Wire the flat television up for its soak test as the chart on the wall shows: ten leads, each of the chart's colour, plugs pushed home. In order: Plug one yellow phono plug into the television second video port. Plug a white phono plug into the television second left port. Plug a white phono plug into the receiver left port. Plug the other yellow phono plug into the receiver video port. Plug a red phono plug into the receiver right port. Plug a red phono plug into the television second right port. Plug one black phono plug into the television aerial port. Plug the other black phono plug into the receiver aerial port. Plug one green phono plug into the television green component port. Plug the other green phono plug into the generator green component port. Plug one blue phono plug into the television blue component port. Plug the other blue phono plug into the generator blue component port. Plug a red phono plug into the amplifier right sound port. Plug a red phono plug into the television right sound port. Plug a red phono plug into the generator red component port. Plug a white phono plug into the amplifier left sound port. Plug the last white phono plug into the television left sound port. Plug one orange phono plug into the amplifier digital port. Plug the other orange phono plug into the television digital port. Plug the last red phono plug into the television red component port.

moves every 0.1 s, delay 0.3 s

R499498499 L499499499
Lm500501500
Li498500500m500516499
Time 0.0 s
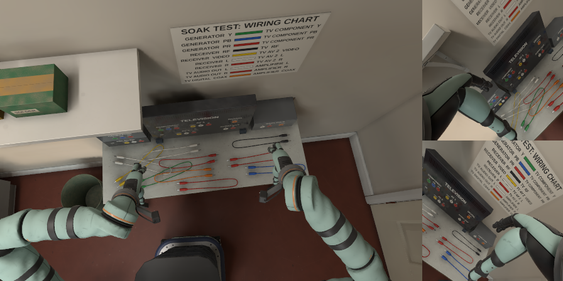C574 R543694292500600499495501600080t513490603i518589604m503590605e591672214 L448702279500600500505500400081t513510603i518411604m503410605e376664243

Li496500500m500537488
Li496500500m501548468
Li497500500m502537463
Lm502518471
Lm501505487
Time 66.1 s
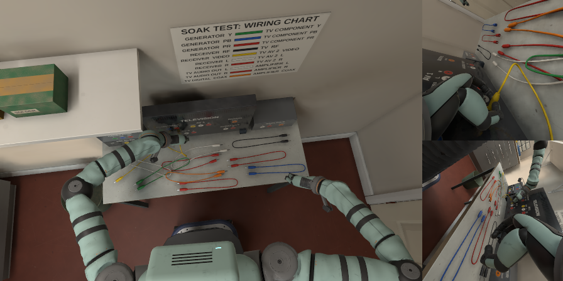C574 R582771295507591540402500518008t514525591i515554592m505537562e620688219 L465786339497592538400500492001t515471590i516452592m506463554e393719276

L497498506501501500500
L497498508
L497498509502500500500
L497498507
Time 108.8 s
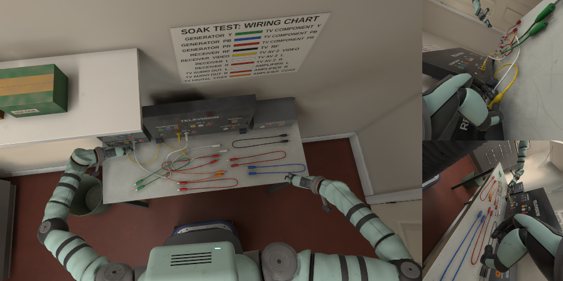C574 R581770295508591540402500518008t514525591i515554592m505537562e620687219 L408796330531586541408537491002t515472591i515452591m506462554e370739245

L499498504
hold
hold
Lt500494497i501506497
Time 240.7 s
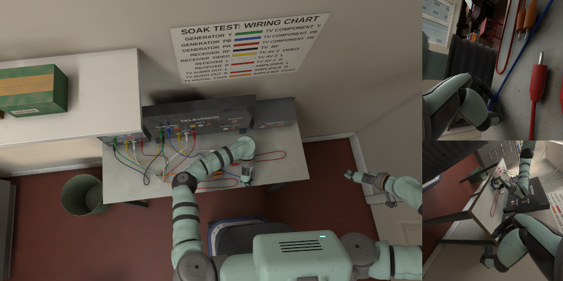C574 R638771299507591540402500519008t515524590i515554592m505536562e672682226 L541802297539591489526500597003t514472590i515450590m505464562e475744284

L500480499t500497499i500503499
L499485499t500498499m500500497
hold
Lm500500498
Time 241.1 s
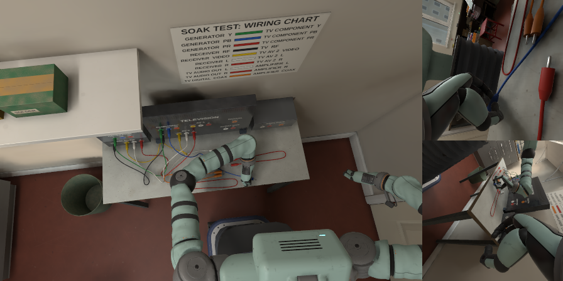C574 R638771299507591540402500519008t515524590i515554592m505536562e672682226 L541797298539591490526500597001t515471589i515451591m505464558e474742285

Lt501496499m500499498
hold
L497495499500498500500i501504499
L494489500500494500500m500499499
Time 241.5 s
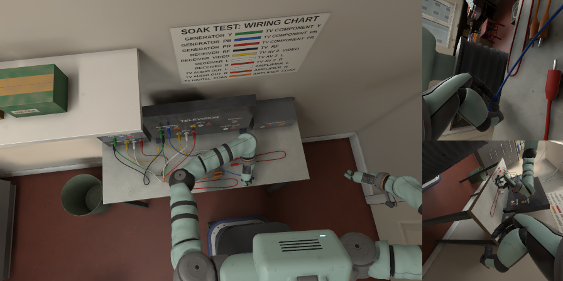C574 R638771299507591540402500519008t515524590i515554592m505536562e672682226 L541794298539591489526500597002t514472590i515451591m505464555e473740286

L490484502500490500500i501505498
L487481503500487500500t501495499m500500499
L485479503500486499500t500495498
L484480503500485499500t501494498i501506497e473489495
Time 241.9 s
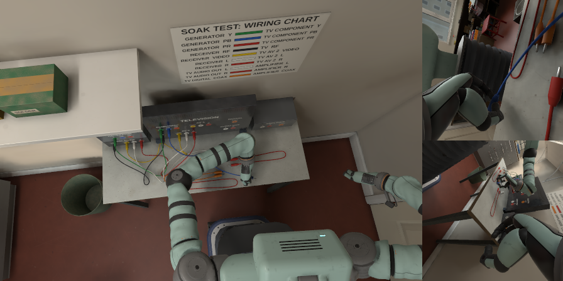C574 R638771299507591540402500519008t515524590i515554592m505536562e672682226 L539791298540592492520500598002t515472590i516451592m505462554e470739286

L483482502500485500500t500493497i501507496e475489494
L483483502499486500500t501492497i501508496
L483485502499486500500t501491496i502509495
L483487501500486500500t501494498i501506497
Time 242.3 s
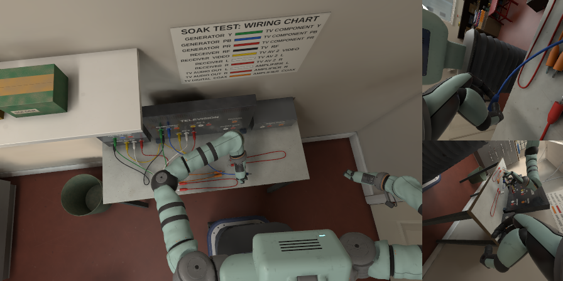C574 R638771299507591540402500519008t515524590i515554592m505536562e672682226 L533783300541591502497499600002t515471590i516452592m505462553e459735284

L483488501500487500500t501495498i501505497
L483488501500488499500
L483490501500488499500
L483491501500488500500
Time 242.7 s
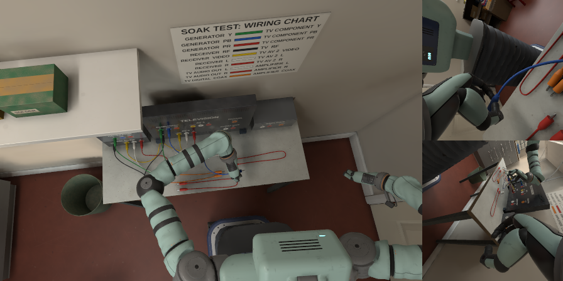C574 R638771299507591540402500519008t515524590i515554592m505536562e672682226 L524776302539591511473500596002t515471590i515452592m505462553e445731278

L483492501499488500500
L484493500499488500500
L484493500500489500500
L483494500500489500500
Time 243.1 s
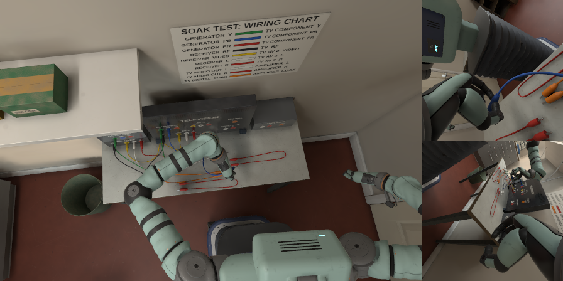C574 R638771299507591540402500519008t515524590i515554592m505536562e672682226 L518773303537591518457500590002t515471590i515452592m505462553e439729274

L483495500500489500500
L484495500500489500500
L484495500500490500500
L484496500500490500500
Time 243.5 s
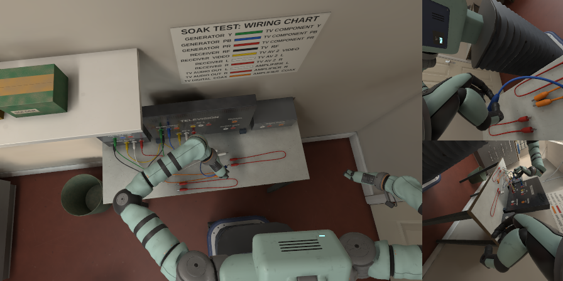C574 R638771299507591540402500519008t515524590i515554592m505536562e672682226 L510771304533591524442500581002t515471590i515452592m505462553e431727267

L484496500500489500500
L484495500500489500500
L484495500500490500500
L484495500500490499500
